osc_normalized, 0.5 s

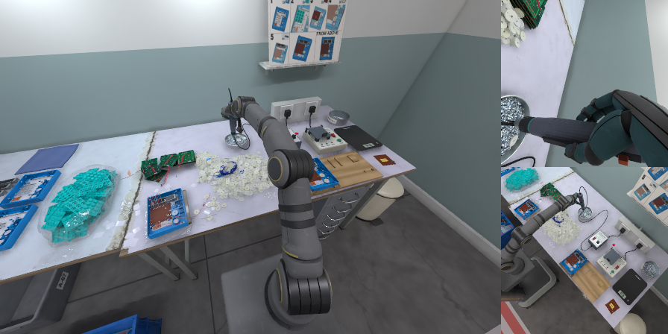R 737 4 176, 59 -36 -72, 63 77 13, 30, tips 11 16 105, 20 59 105, 4 59 105. Base. Head -17 45. Camera 18 135 574, 67 -21 -71, -29 -96 0

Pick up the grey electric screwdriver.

[-0.004, -0.002, -0.006, 0.000, 0.000, 0.000, 0.63, 0.010, 0.000, 0.000, 0.000, 0.000, 0.000, 0.000, 0.000, 0.000, 0.000, 0.000, 0.000, 0.000, 0.000]
